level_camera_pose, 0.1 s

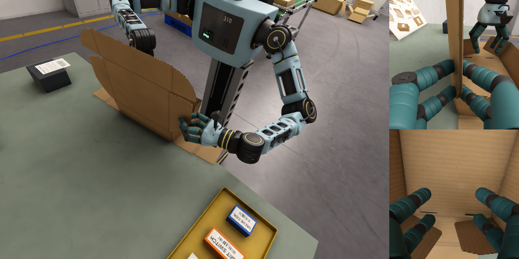R -132 518 619, -1 100 -1, -43 -1 -90, 50, tips 19 -34 131, 19 32 131, -19 32 131, -19 -32 131. L 23 448 404, -86 18 48, 49 0 87, 0, tips 18 7 130, 19 -5 128, -19 -3 129, -19 10 131. Base. Camera 1404, 10 76 65, 99 -13 0
R467630405499600499457499410050t500500500i500500500m500500500r500500500 L506612351414518548549500587000t500500500i500500500m500500500r500500500 B500500500

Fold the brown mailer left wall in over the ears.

R467629405500600500457499410053t500499501i500502500m500502500r500498500 L506612351415520548549500587000t499478487i501527484m501525482r501464470
